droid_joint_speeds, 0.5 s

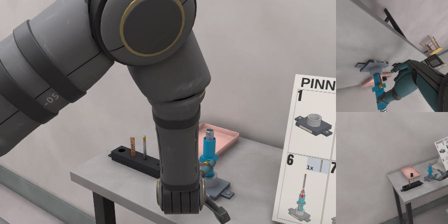R joints 45 48 24 123 -65 -44 -120, 528 -25 879, 100 5 -4, -6 76 -64, 45, tips 12 1 106, 17 81 107, 5 36 78. Torso joints 577. Base. Camera -23 -360 1284, 74 55 -39, 59 -80 -1

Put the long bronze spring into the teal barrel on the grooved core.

[0.00, 0.00, 0.00, 0.00, -0.01, 0.00, 0.02, 0.25, 0.000, -0.003, -0.001, -0.002, 0.003, -0.001, 0.000, 0.003, -0.012, 0.000, 0.000, 0.000, 0.000]
